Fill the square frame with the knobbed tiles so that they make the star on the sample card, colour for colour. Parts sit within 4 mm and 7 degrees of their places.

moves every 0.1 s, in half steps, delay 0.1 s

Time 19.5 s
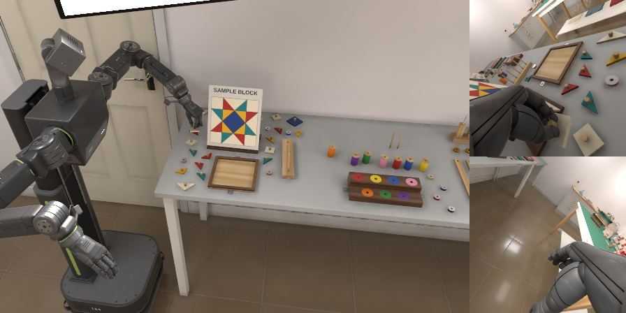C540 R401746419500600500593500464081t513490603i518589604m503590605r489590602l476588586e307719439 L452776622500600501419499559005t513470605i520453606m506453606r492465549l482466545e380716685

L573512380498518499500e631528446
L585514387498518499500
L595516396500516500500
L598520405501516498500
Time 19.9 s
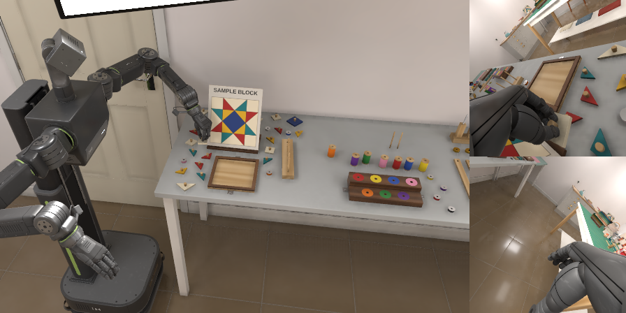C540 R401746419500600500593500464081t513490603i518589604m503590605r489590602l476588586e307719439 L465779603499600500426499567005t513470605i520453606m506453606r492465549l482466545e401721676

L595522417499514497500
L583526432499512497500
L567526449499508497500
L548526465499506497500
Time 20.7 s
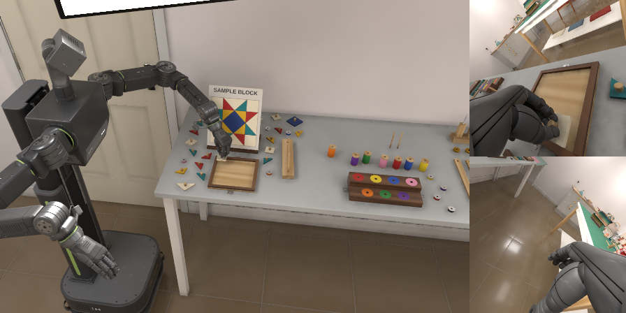C540 R401746419500600500593500464081t513490603i518589604m503590605r489590602l476588586e307719439 L483786588500600500432500573005t513470605i520453606m506453606r492465549l482466545e418727659

Lt502490497m499506497
hold
hold
hold
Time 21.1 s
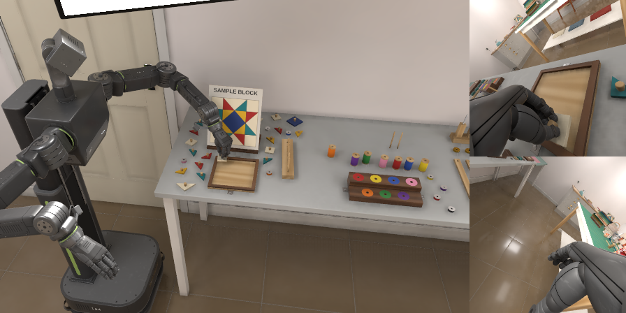C540 R401746419500600500593500464081t513490603i518589604m503590605r489590602l476588586e307719439 L483787588500600500432500573004t514470605i520453606m505454606r492465549l482466545e418727659

hold
L499498504
Lt500490497m500504499
hold
hold
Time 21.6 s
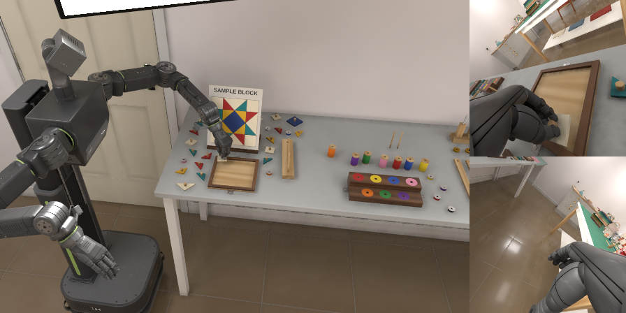C540 R401746419500600500593500464081t513490603i518589604m503590605r489590602l476588586e307719439 L483787588500600500432500573004t514470605i520453606m505454606r492465549l482466545e418727659

L497504501501514498500
L499510502501524498500e504498495
L499518502501524498500
L499524502
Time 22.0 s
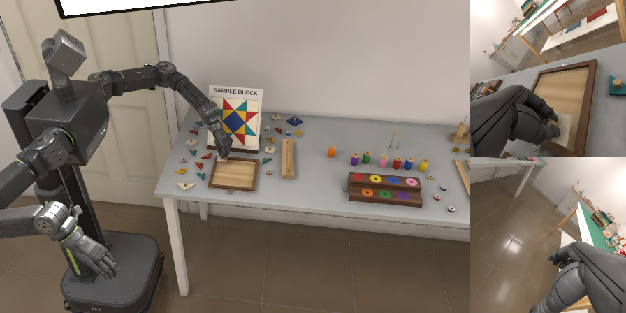C540 R401746419500600500593500464081t513490603i518589604m503590605r489590602l476588586e307719439 L483788588500600500437500578004t514470605i520453606m505454606r492465549l482466545e419727659

L497526501
L497524501
L497518501
L497512503
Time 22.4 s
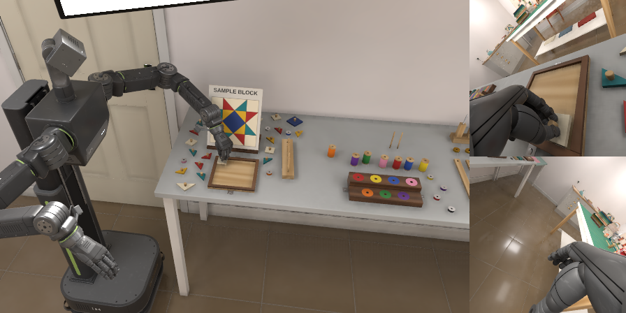C540 R401746419500600500593500464081t513490603i518589604m503590605r489590602l476588586e307719439 L483792588501600500441500581004t514470605i520453606m505454606r492465549l482466545e419729658

hold
L498504506
hold
L499502504t499490497m500504498
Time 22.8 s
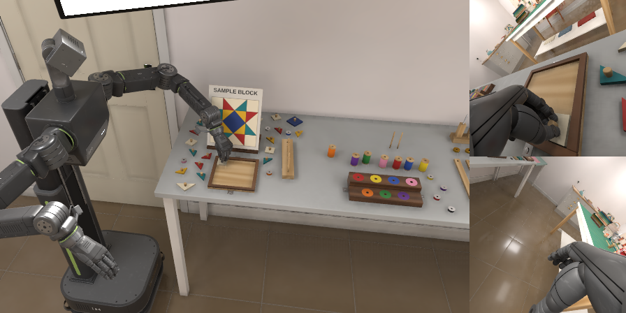C540 R401746419500600500593500464081t513490603i518589604m503590605r489590602l476588586e307719439 L483793588501600500441500581004t514470605i520453606m505454606r492465549l482466545e419729658

L497502503
hold
hold
hold
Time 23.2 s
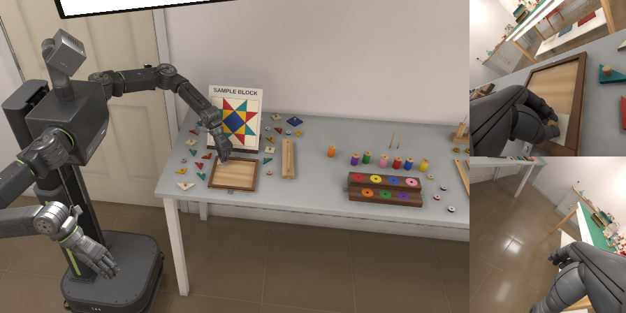C540 R401746419500600500593500464081t513490603i518589604m503590605r489590602l476588586e307719439 L483793589501600500441500581005t514470605i521452606m506454606r492465549l482466545e419729658

Lt500495499i500503499m500502499
Lt501500500i500501500m500501500
Lt500501500i500499500m500499500
Lt500502500i499498500m500498500
Lt500502500i499497500m500497500
Lt500503500i499497500m500497500
Lt499508499i500493499m500491499r500500502l500500501
Lr500502503
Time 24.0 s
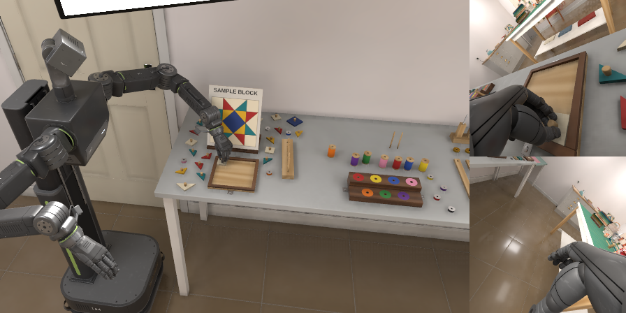C540 R401746419500600500593500464081t513490603i518589604m503590605r489590602l476588586e307719439 L483793589501600500441500581010t514472605i520449606m506451606r492465549l482466545e419729658

Lt498507499i500495499m500495499r500502503l501502503
Li500499500m499500500r500501503l501502503
L499494502t499499500i500502500m500502500r500500504l500501504
L499486502t500494499r500499502
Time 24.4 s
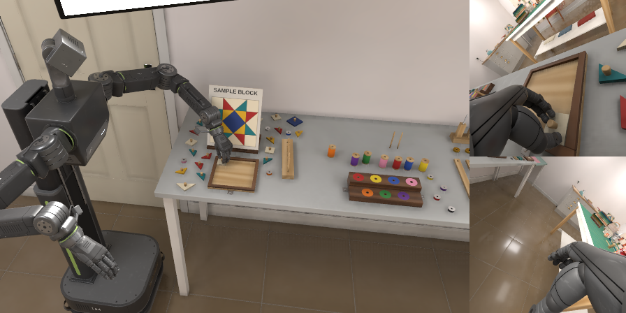C540 R401746419500600500593500464081t513490603i518589604m503590605r489590602l476588586e307719439 L483794589501600500441500581023t512479604i520444605m505445605r492467553l483467548e419729658

L497470501t501491499i500503499m500502499r500499499l500499499
L496456499500502500500t501492499r500500497
L487448490500504500500t500501501i500500501m500500501r500500501l500500501
L475446477500508500500t500501500i500501500m500501500r500500502
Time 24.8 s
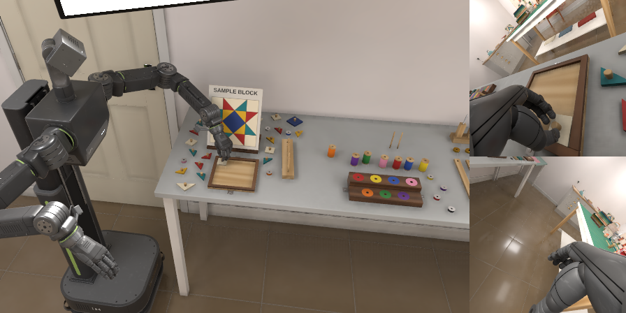C540 R401746419500600500593500464081t513490603i518589604m503590605r489590602l476588586e307719439 L482788588501600500441500581012t513471604i520447605m505447605r492466553l482467548e418727659

L454452458499514502500t500504501i500499501m500499501r500500502l500500501
L434462439499522502500l500500501
L416474424499528502500i500499500m500499500e511488489
L403484412499532502500
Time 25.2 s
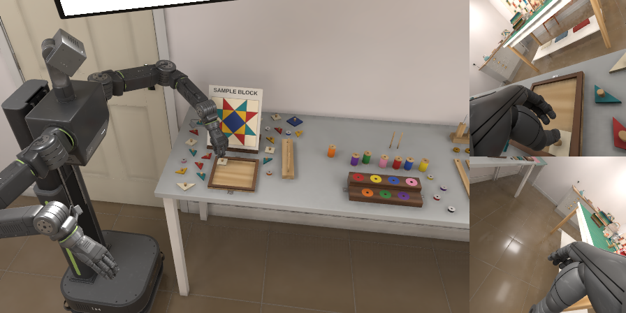C540 R401746419500600500593500464081t513490603i518589604m503590605r489590602l476588586e307719439 L475782581501600500448500585016t513475604i520446606m505446605r492466555l482467550e419725659

L395492407499534502500
L392498404499534502500
L397504408499534502500
L405508413499532502500
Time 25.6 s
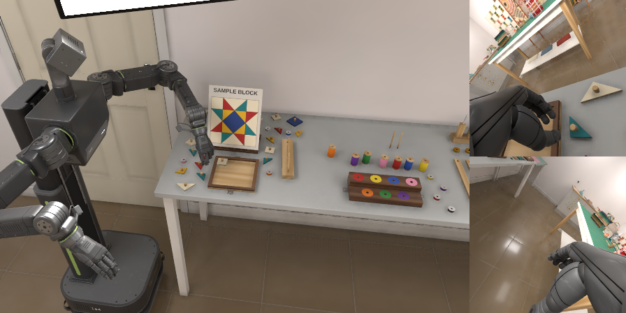C540 R401746419500600500593500464081t513490603i518589604m503590605r489590602l476588586e307719439 L459781566500600500465500593016t513475604i520446605m505446605r492466555l482467550e422725655

L421514428499526502500
L438520445500520500500
L456524463500514500500
L474524479
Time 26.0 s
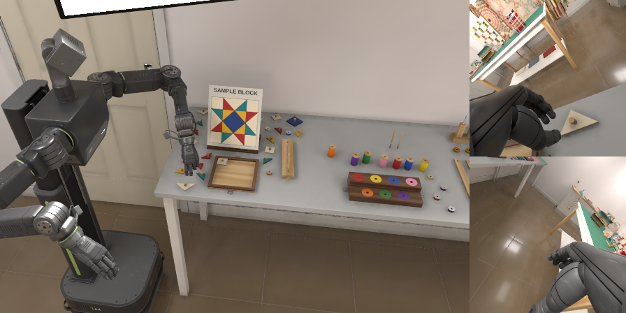C540 R401746419500600500593500464081t513490603i518589604m503590605r489590602l476588586e307719439 L447783555500600501478499598016t513475604i520446605m505446605r492466555l482467550e425728649

L486520492
hold
hold
L497500501
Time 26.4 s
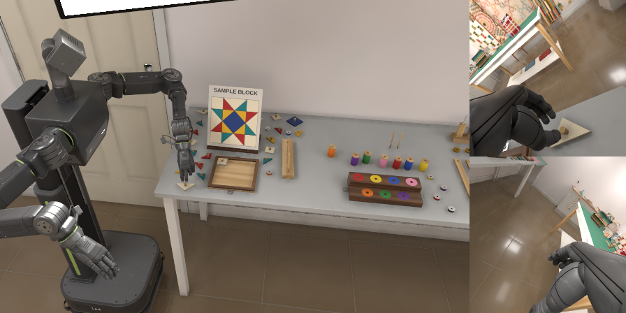C540 R401746419500600500593500464081t513490603i518589604m503590605r489590602l476588586e307719439 L444786553500600501481499598016t513475604i520446605m505446605r492466555l482467550e426730647

Le503494499
hold
hold
hold
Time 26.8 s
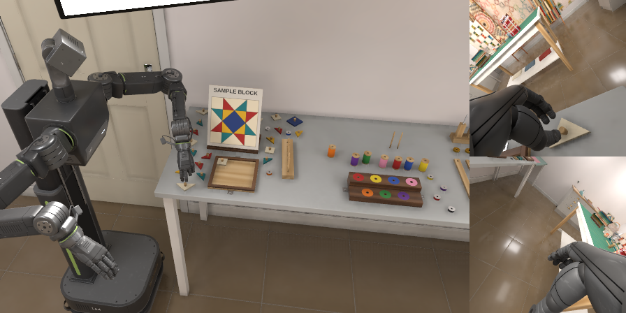C540 R401746419500600500593500464081t513490603i518589604m503590605r489590602l476588586e307719439 L444786553500600501481499598016t513475604i520446605m505446605r492466555l482467550e426729647

L500510500
L502524501498500499500
L502538501
L502544501
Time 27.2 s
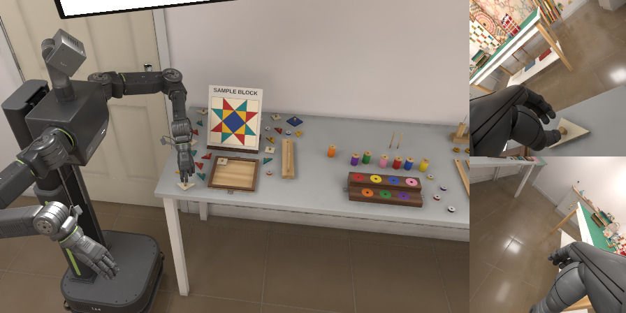C540 R401746419500600500593500464081t513490603i518589604m503590605r489590602l476588586e307719439 L444788552500600500481500598016t513475604i520446605m505446605r492466555l482467550e426731647

L500540500
L497532501
L499518502498500499500
hold
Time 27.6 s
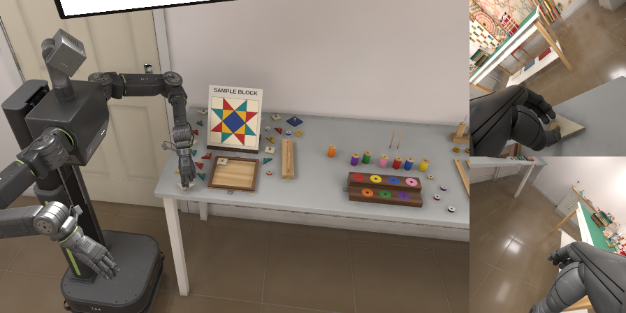C540 R401746419500600500593500464081t513490603i518589604m503590605r489590602l476588586e307719439 L445795552500600500481500598016t513475604i520446605m505446605r492466555l482467550e425734646

hold
hold
Lt500497500i500502500m500502500
Lt500495500i500504500m500505500
Li500504500
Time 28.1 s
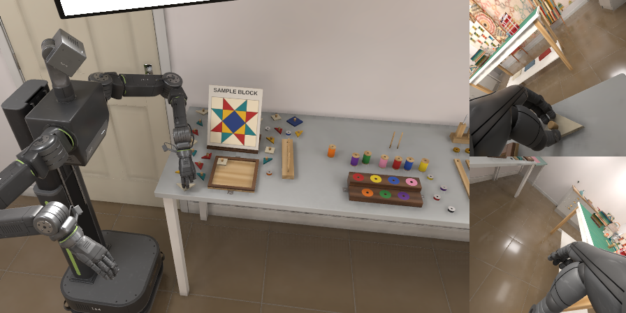C540 R401746419500600500593500464081t513490603i518589604m503590605r489590602l476588586e307719439 L445795552500600499481501598014t513474604i520447605m505447605r492466555l482467550e425734646

Lt500495500i500505500m500505500
Lt500496500i500505500m500505500
Lt499500500i500503500m500505500
Lt500496499m500501499
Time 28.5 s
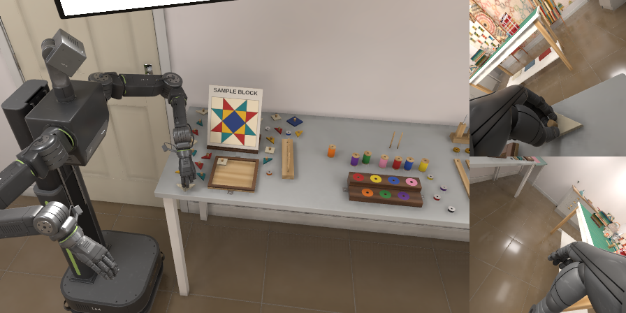C540 R401746419500600500593500464081t513490603i518589604m503590605r489590602l476588586e307719439 L445795552500600499481501598006t513470605i520451606m505452606r492466555l482467550e425734646

Lt501492497i499502498m500502498r500500498l500500498
Lt501493498i499501499m500500499
Lt500493498i499503499m500503499r500500497
L497494501i499504499l501500498
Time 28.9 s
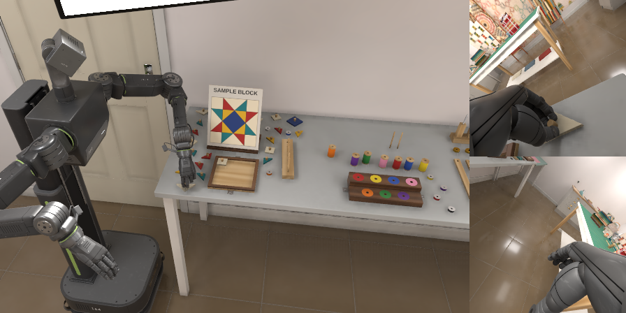C540 R401746419500600500593500464081t513490603i518589604m503590605r489590602l476588586e307719439 L445795552500600499481501598006t513469604i520451605m505452605r492466553l482467549e425734646

L497490501
L499482504
L499472504r500499499l500499499
L500460504500498500500
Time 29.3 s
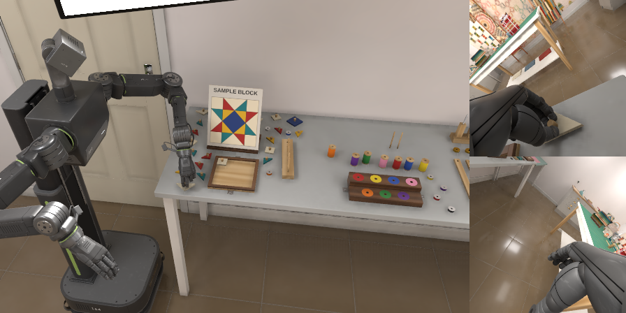C540 R401746419500600500593500464081t513490603i518589604m503590605r489590602l476588586e307719439 L445794552500600499481501598005t513469605i520451605m506452605r492466552l483467547e425733647

L506446507500490500500
L515438510500480500500
L526442517500468500500
L532454523500458500500e497476514
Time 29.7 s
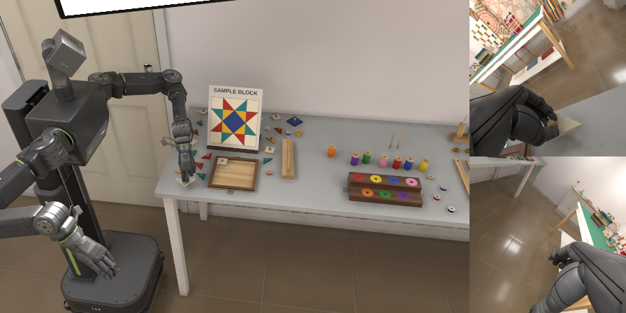C540 R401746419500600500593500464081t513490603i518589604m503590605r489590602l476588586e307719439 L447784554500600499472501596005t513469605i520451605m506452605r492466551l482466546e425730649

L537468525500452500500
L539478526500450500500
L539486526502450501500
L539488526502450501500t501494498r499500499l500500499
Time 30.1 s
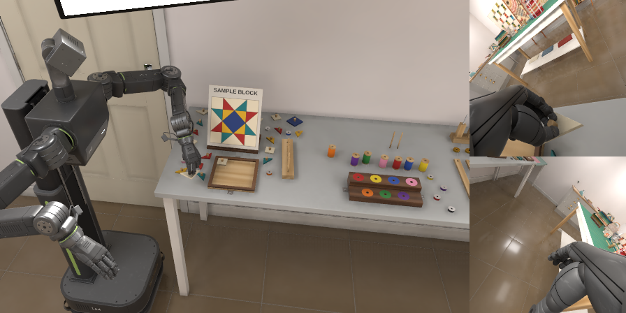C540 R401746419500600500593500464081t513490603i518589604m503590605r489590602l476588586e307719439 L453780557500600499450500587005t513469605i520451605m506452605r492466551l482466546e424728650

L539492526501450498500t501493498i500504499
L539494526501450498500t501492498m499504498r500499499
L538496528501450498500i499505499r500499499l500500499
L539496526500450500500r500499499
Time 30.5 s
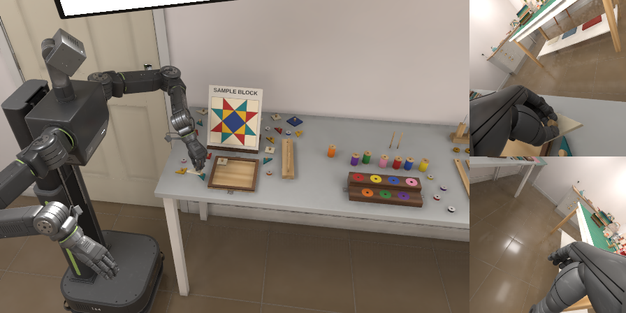C540 R401746419500600500593500464081t513490603i518589604m503590605r489590602l476588586e307719439 L459779561500600500428500570005t513469605i521451606m505453605r492465550l482466546e424729650

L539498526500450500500m500503499
L539500526501450498500
L538502528501448498500e508504486
L538504528501448498500e508504484
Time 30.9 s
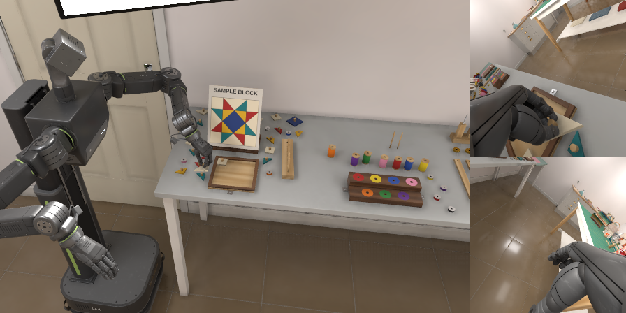C540 R401746419500600500593500464081t513490603i518589604m503590605r489590602l476588586e307719439 L466779565499600500412499547004t513469605i520451606m505454605r492465549l482466545e425730649

L539506526500450500500e509504482
L539508526500450500500e513496479
L537510525500450500500e516484476
L537512525501450498500e519472473
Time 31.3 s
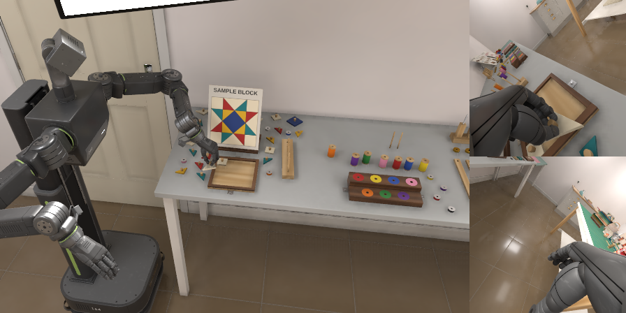C540 R401746419500600500593500464081t513490603i518589604m503590605r489590602l476588586e307719439 L472780569499600500402499520004t513469605i520451606m505454605r492465549l482466545e427729646

L534518524501456498500e520470471
L528522522501462498500e517474474
L518524516501474498500e513482477
L511520511501484498500e508488484
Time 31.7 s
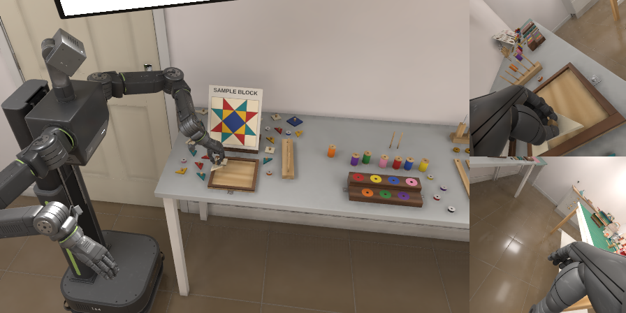C540 R401746419500600500593500464081t513490603i518589604m503590605r489590602l476588586e307719439 L478784572500600500400500496004t513469605i520451606m505454605r492465549l482466545e429725642

L504514506e506492490
hold
hold
hold
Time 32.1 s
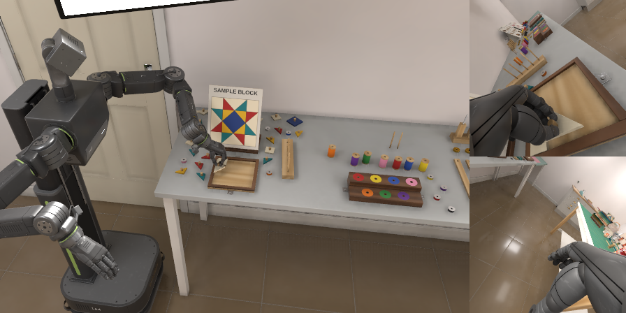C540 R401746419500600500593500464081t513490603i518589604m503590605r489590602l476588586e307719439 L479786573500600500400500491004t513469605i520451606m505454605r491465549l482466545e430724641

Lt500493498i499506498m500502500
hold
L499502502
L497508503498498499500e501498496
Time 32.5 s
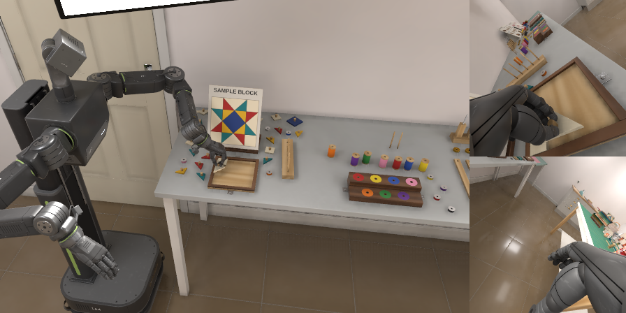C540 R401746419500600500593500464081t513490603i518589604m503590605r489590602l476588586e307719439 L479786573500600500400500491004t513469605i520451606m505453606r491465549l482466545e430724641

L497518503e502498494
L497524503e503498493
L497528503e504502491
L497526503e503502493
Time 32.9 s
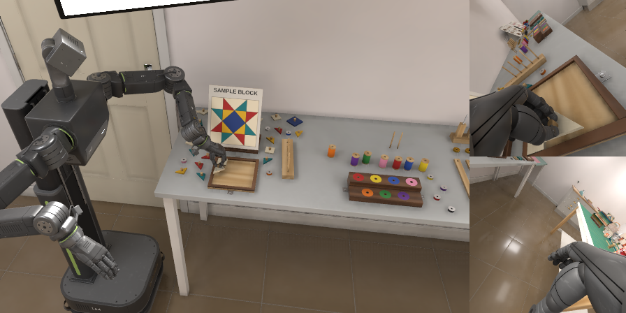C540 R401746419500600500593500464081t513490603i518589604m503590605r489590602l476588586e307719439 L479789573500600500401500490004t513469605i520452606m505453606r492465549l482466545e430724640

L497520501
L497514501
L497508501
L497506503
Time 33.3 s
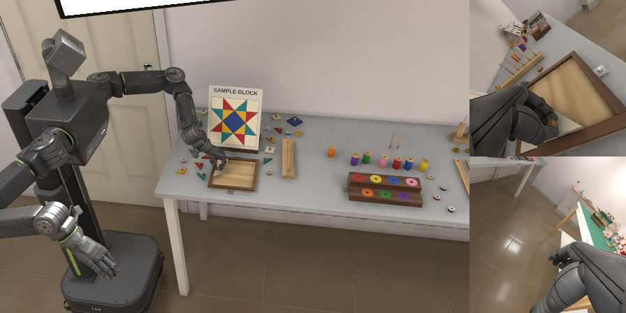C540 R401746419500600500593500464081t513490603i518589604m503590605r489590602l476588586e307719439 L479792573500600500400500490004t513469605i520452606m505453606r491465549l482466545e430724639

hold
L495502502
L495502502
hold
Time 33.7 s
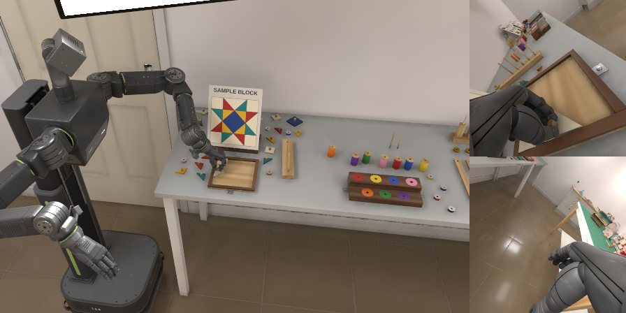C540 R401746419500600500593500464081t513490603i518589604m503590605r489590602l476588586e307719439 L478793573501600499400500490004t513469605i520452606m505453606r491465549l482466545e430725639

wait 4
Lt501497499i499503499m500501499
Lt499500500i500501500m500501500
Lt500501500i500499500m500499500
Lt500502500i500498500m500498500
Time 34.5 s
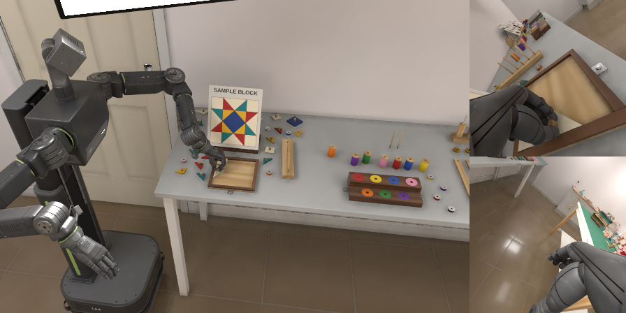C540 R401746419500600500593500464081t513490603i518589604m503590605r489590602l476588586e307719439 L478793573500600499400500490006t513470605i521450606m505453606r492465549l482466545e430725640

Lt500502500i500498500m500497500
Lt500503500i500497500m500496500
Lt500505500i500495500m500493500r500500502l500500501
Lt500504500i499497500m500495500l500501503
hold
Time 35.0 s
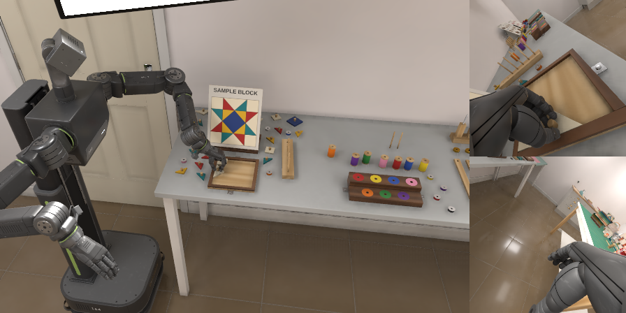C540 R401746419500600500593500464081t513490603i518589604m503590605r489590602l476588586e307719439 L478793573500600499400500490015t513474605i521446606m505447606r492465550l482466545e430725639

L499498502500498500500i499500500r500500502l501501503
Li500500499
Lr500500502
L499494502l500500501
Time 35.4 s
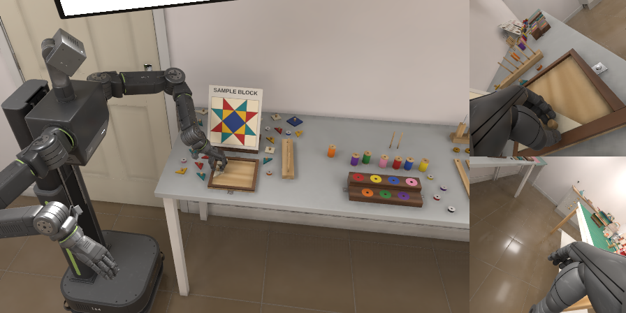C540 R401746419500600500593500464081t513490603i518589604m503590605r489590602l476588586e307719439 L478793573500600500401500489018t513476605i520446606m505446606r492465553l482467549e430725639

L499486504r500500501l500500501
L499472504
L496456505500502500500r500501501
L490446513500506500500
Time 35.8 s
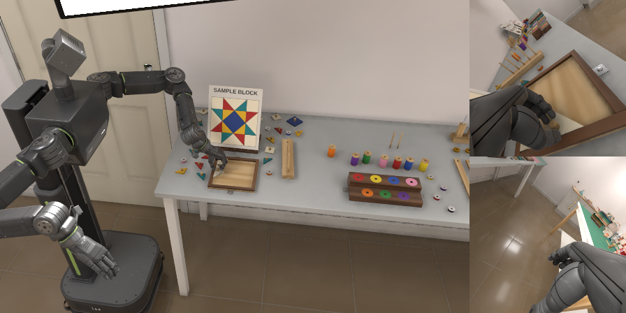C540 R401746419500600500593500464081t513490603i518589604m503590605r489590602l476588586e307719439 L478791573500600500401500489018t513476605i520446605m505446606r492465554l482467550e430723640

L483448528500514500500
L470456548500524500500r500501501
L458468569500534500500e451470590
L447480585499542502500i500501500
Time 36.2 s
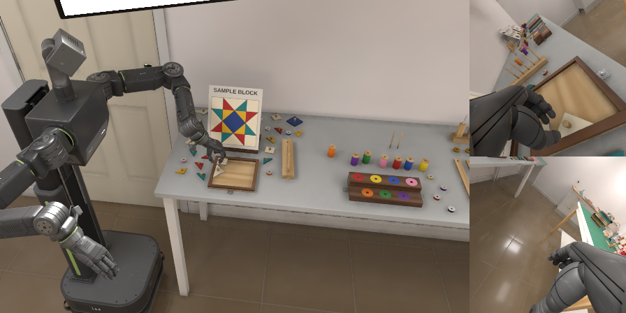C540 R401746419500600500593500464081t513490603i518589604m503590605r489590602l476588586e307719439 L474782579501600500400501500018t513476605i520445605m505446606r492466555l482467550e426719650

L442488593499546502500
L438494598499548502500
L435498599499550502500
L435500599499550502500
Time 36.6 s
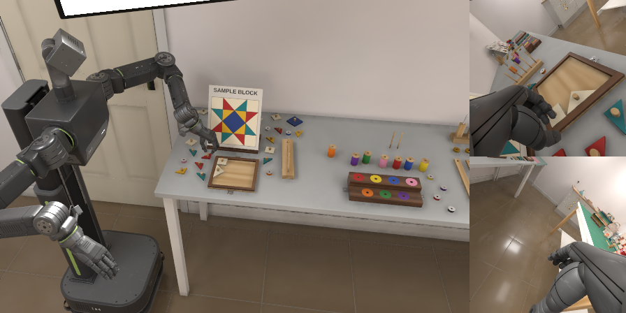C540 R401746419500600500593500464081t513490603i518589604m503590605r489590602l476588586e307719439 L466781592500600500403500523017t513476605i520446605m505446606r492466555l482467550e412716668

L435500599499550502500
L435502599500550500500
L437502600500550500500
L438504596500550500500
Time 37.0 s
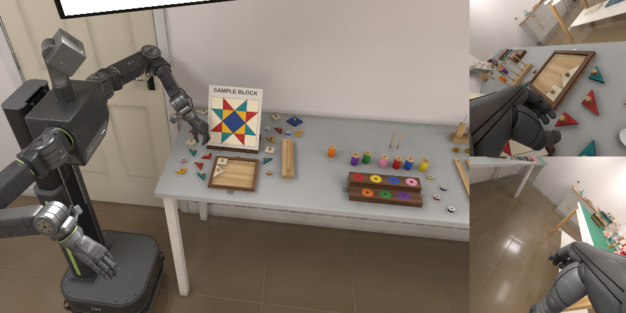C540 R401746419500600500593500464081t513490603i518589604m503590605r489590602l476588586e307719439 L456781608500600500413500549017t513476605i520446605m505446606r492466555l482467550e393716681

L443504591498548499500
L450510579498540499500
L460518564500532500500
L472524545500522500500
